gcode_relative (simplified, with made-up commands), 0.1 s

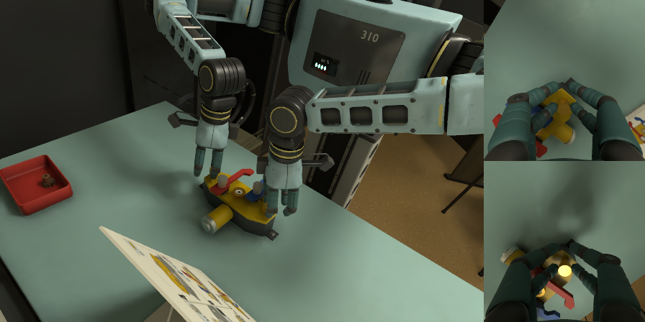R 410 -132 76, 6 -6 -100, -74 -67 0, 14, tips 19 -15 131, 19 15 131, -19 18 131, -19 -17 132. L 387 52 76, -6 6 -100, 74 67 0, 12, tips 19 13 131, 19 -15 131, -19 -18 132, -19 17 132. Base. Camera 796 229 524, -65 -45 -62, -64 76 12

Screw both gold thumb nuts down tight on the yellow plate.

T1 G91 G1 X0.0 Y0.1 Z0.5 A0.0 B-0.1 C0.9 S4.5
T1 M100 (thumb) 0.0 5.3 -2.0
T1 M100 (index) 0.0 -8.2 -3.0
T1 M100 (middle) 0.0 -8.0 -2.9
T1 M100 (ring) 0.0 7.3 -2.7
T2 G91 G1 X0.2 Y-0.3 Z-0.4 A0.0 B0.0 C0.9 S6.9
T2 M100 (thumb) 0.0 -0.2 -1.0
T2 M100 (index) 0.0 -1.1 -1.0
T2 M100 (middle) 0.0 4.4 -1.8
T2 M100 (ring) 0.0 -6.7 -1.7
